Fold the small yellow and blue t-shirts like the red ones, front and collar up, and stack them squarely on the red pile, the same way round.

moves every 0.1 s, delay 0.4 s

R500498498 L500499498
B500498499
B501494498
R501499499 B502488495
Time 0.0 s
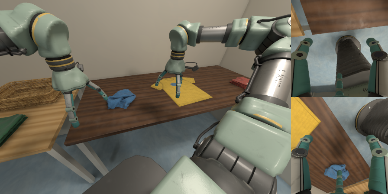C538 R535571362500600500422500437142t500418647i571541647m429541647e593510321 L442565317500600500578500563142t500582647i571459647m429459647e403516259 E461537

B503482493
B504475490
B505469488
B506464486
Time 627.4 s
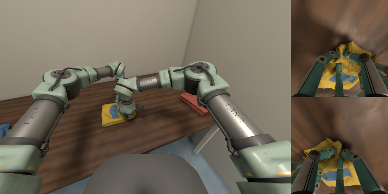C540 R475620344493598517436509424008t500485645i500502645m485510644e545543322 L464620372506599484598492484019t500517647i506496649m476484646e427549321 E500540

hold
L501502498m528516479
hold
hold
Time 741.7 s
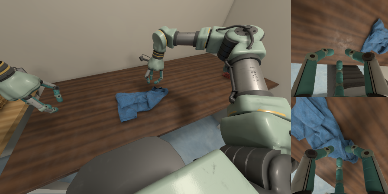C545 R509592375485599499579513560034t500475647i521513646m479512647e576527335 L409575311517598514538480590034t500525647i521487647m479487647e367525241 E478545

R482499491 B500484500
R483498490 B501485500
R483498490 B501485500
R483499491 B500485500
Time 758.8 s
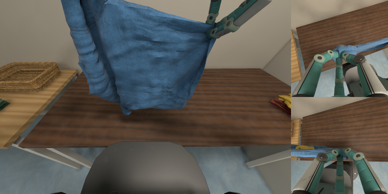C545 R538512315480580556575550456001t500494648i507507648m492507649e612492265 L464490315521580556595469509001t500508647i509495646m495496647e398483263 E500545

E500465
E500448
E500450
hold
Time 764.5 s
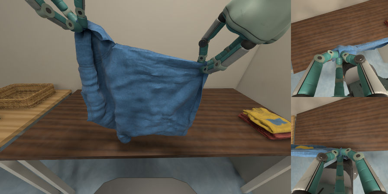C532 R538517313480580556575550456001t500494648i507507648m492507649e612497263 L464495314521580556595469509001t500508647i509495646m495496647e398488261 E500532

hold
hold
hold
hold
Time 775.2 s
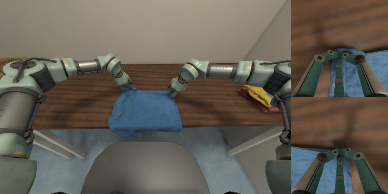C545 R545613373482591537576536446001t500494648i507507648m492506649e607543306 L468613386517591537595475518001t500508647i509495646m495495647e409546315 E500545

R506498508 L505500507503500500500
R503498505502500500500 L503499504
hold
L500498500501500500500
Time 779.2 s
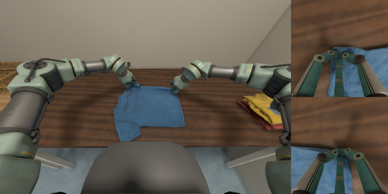C546 R550613380483588544576541449001t500494648i507507648m492507649e608544305 L473610392516588544595474516001t500508647i509495646m495495647e413545317 E500545

R502493487499500499500 L501486470494501501500
R502493487499500499500 L500489469494501501500
R502494486 L501492468494500501500
R501496486499501499500 L501495467494500501500
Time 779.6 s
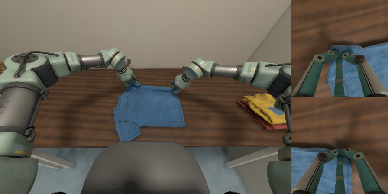C546 R550610377483589543575540447001t500494648i507507648m492507649e610542303 L474603384515591538596476517001t500508647i509495646m495495647e411539315 E500545

R501499486 L501499467494501501500
R501501486499501499500 L501503468494501501500
R501502486499500499500 L500507468494501500500
R501502486498500499500 L500509469494501500500
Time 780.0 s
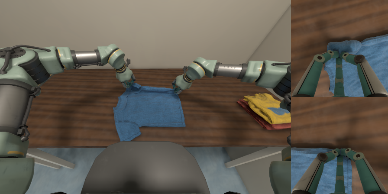C545 R551609374484589542576539447001t500494648i507507648m492507649e611541302 L474600375515593533596479518001t500508647i509495646m495495647e409536314 E500545

R500503486 L500510469495501500500
R500504487 L501511470495501500500
R500505487499500500500 L501513470495501500500
R501506487498500500500 L500515471496501500500
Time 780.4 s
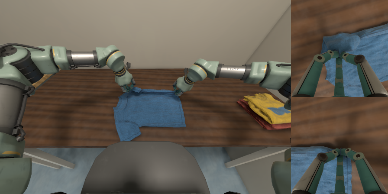C545 R552610368486590541576537446001t500494648i507507648m492507649e613541300 L474602363514596525596481519001t500508647i509495646m495495647e405535312 E500545

R501507487 L500516472496501500500
R501508488498500500500 L500517473496501500500
R500507489 L500516475
R500507490499500499500 L500515479497501500500
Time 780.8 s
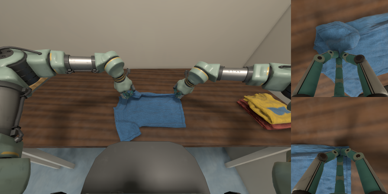C545 R552611365486590540576536446001t500494648i507507648m492507649e615541299 L475605354514597520597482519001t500508647i509495646m495495647e404536311 E500545

R500505492499500499500 L499511484
R500504495 L499508489
R500501497 L499504493499500500500
hold
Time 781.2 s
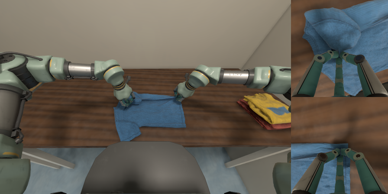C545 R552614361486591538576535445001t500494648i507507648m492507649e616543298 L475612344514598515597483518001t500508647i509495646m495495648e401540311 E500545

hold
hold
hold
hold
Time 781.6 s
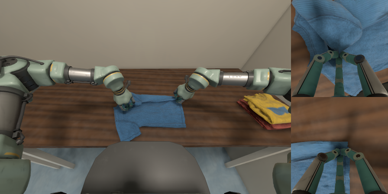C545 R552616359487592537576534444001t500494648i507507648m492506649e616543298 L475615340514598514597483518001t500508647i509495646m495495648e401541311 E500545

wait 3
R500499501 L499499501
R500499504499500500500 L499499502
R500499509 L499500503
R500498512498500500500 L499500503
R500498513498500500500 L499501504
R500498512 L499500504
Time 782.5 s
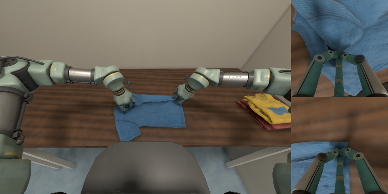C545 R552616360487592537576534444001t500494648i507507648m492507649e616543299 L474615341514598513597483518001t500508647i509495646m495495648e401541311 E500545

R500498509 L499500503
R500498507499500500500 L499499502
hold
hold
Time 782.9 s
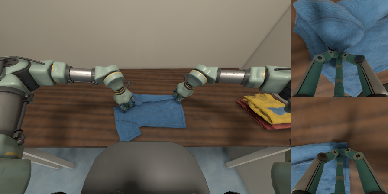C545 R552616364486593535576532443001t500494648i507507648m492507649e614543301 L474616342514598513597483518001t500508647i509495646m495495648e401542311 E500545

L500499499
hold
hold
Rt500532476i467478466m537477464 Lt500472479i468519470m533521465
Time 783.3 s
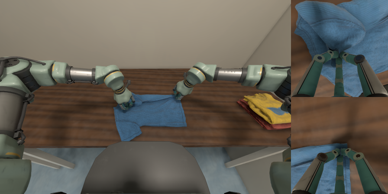C545 R553616366486593534576532443001t500494648i507507648m492507649e613543301 L474616343514598513597483518001t500508647i509495646m495495648e401542311 E500545

R499499498t500513489i483488484m520487483 L500499498t500488491i483509487m516511484
R499499497t500490497i506501497m496501496 Lt500509498i505497498m493497496
R500499496t500481499i515506500m487506499 L500499497t500516500i513492501m484492499
R500499494t500480500i516508501m485508500 L499498497t500518501i515491502m481490501
R500498492t500488501m488507501 L499497496t500511502m487493503
R499498488t500497500i504503500m496503500 L499496495t500503501i504498501m495498501
R499497483t500501500 L500495494i499500500
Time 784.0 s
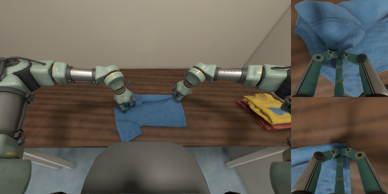C545 R552616365486593534576532443012t500485646i512507645m488507645e613543301 L474616343514598513597483518012t500516645i512493644m490494644e401542311 E500545

R500497480i499500500m501500500e506496494 L500492493t500495498i493504498m506503498
R500496477 L500489491t500499500i499500500m501500500
R500494476t500503499i497498499m503498499 L500486489
R499490475t500501500i500499500m500499500 L500484488
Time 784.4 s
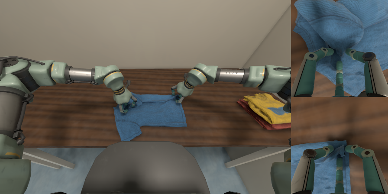C545 R552616362486593534576532443036t500474647i522513646m478513646e614543300 L474615341514598513597483518036t500526647i522487646m477487646e401541311 E500545

R499483476 L499481487
R499478477 L499481487
R499481484t500499500 L499486490
L500492494
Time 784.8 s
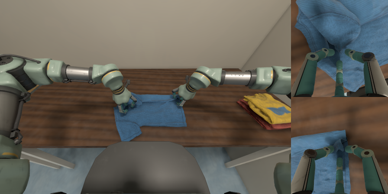C545 R552615355486593534576532443032t500476646i521512646m479512646e617541298 L474612339514598513597483518033t500525647i521488646m479488646e400540310 E500545

hold
hold
hold
hold
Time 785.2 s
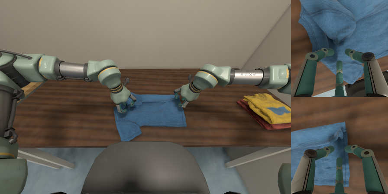C545 R552608349486593534576532443034t500475646i522512646m479512646e620538294 L474606335514598514597483518033t500525647i521487646m479488646e399536309 E500545

B496499500
B486496500
B477494499
B476494499
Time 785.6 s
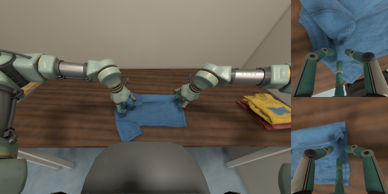C545 R552608349486593534576532443034t500475646i522512646m479512646e620538294 L474606335514598513597483518033t500525647i521487646m479488646e399536309 E500545

B486497499
hold
hold
hold
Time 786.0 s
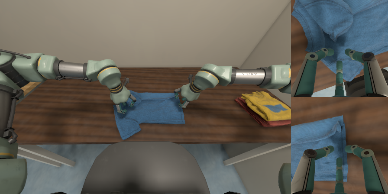C545 R552608348486593534576532443034t500475646i522512646m479512646e620538294 L474606335514598514597483518034t500525647i521487646m479488646e399536309 E500545

hold
hold
hold
hold
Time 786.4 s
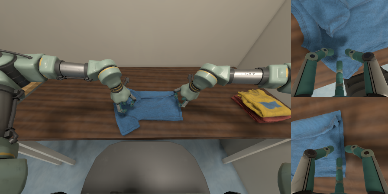C546 R552609349487593533576531443034t500475646i522512646m479512646e620538293 L474607335514598513597483518034t500525647i521487646m479488646e399536308 E500545

hold
hold
hold
hold
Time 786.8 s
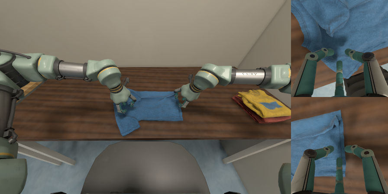C545 R552608349486593534576532443034t500475646i522512646m479512646e620538294 L474606335514598514597483518034t500525647i521487646m479488646e399536309 E500545

R499498495499497499500 L499498495500499500500
R499497493498494498500 L499498492499497501500
R498497489497490497500 L499498487498495501500
R498496486496487496500 L499498483497493502500
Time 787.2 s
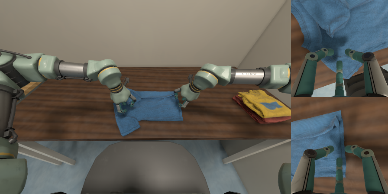C545 R552608348486593534576532443034t500475646i522512646m479512646e620538294 L474607335514598513597483518034t500525647i521487646m479488646e399536309 E500545

R498496483495484495500 L499498479497492502500
R498496481495483495500 L498498478496492502500
R498497481495482495500 L499498478496491502500
R497498482494482495500 L499499478496491502500
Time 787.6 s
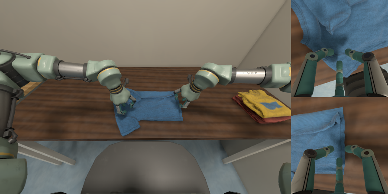C545 R552608346486594530581528448034t500475646i522512646m479512646e620537294 L474606332513598512596484522034t500525647i521487646m479488646e399536309 E500545

R497498483494481494500 L499499479496491502500
R498498483494481494500 L499499479496491502500
R498498483494481494500 L499499479497491502500
R498499482495482494500 L500500478497491503500
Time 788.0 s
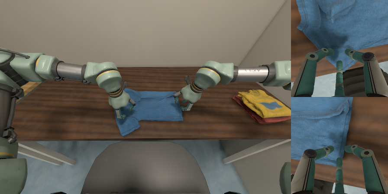C545 R551607339487597521592520467034t500475646i522512646m479512646e619534294 L473606324509599509593489534034t500525647i521487646m479488646e400535309 E500545

R498501482495482494500 L500502477497491503500
R498504481496482495500 L500504477497491503500
R498506482496481495500 L500507477497490502500
R498508483496481494500 L500509478497490502500
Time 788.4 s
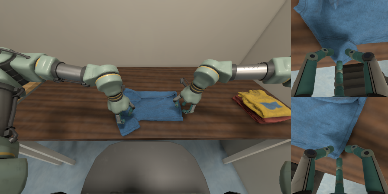C545 R551607333490599511599511488034t500475646i522512646m479512646e617531295 L473606317506600506589493544034t500525647i521487646m479488646e401535310 E500545

R498509485496483494500 L500510480498491502500
R499508487497486495500 L500509484498493502500
R499507490497489497500 L499507488499494501500
R500505493498492498500 L500505491499496501500
